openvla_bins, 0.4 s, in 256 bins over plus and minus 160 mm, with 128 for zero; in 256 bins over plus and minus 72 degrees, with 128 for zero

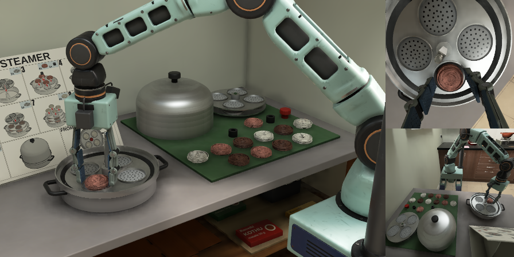R -213 100 1197, 0 92 39, 98 7 -17, 61. Base. Camera 636, 0 -92 -40

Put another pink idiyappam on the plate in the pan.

128 123 126 128 128 128 126 128 128 128
